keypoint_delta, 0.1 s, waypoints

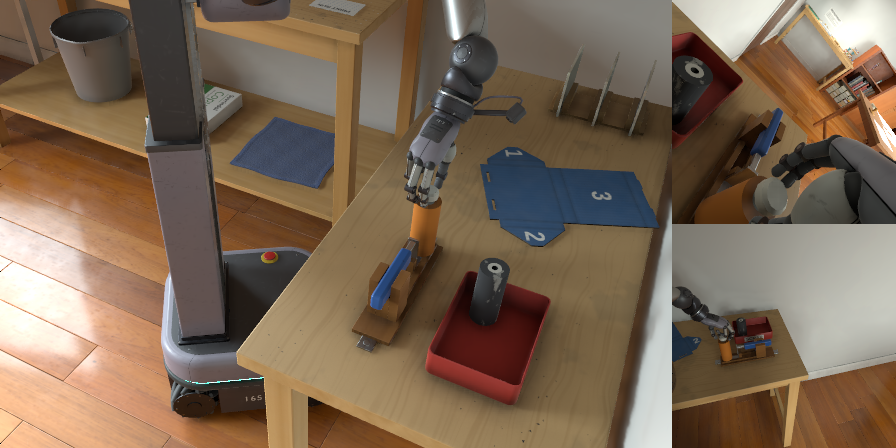R 159 637 812, 0 100 0, -64 0 -77, 37, tips 12 14 104, 20 64 105, 5 64 105, -8 34 55. Base. Camera 773, 2 66 75, 100 -3 0

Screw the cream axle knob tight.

R500499501481501513520501483t500500500i500500500m500501500r500500500 B500500500
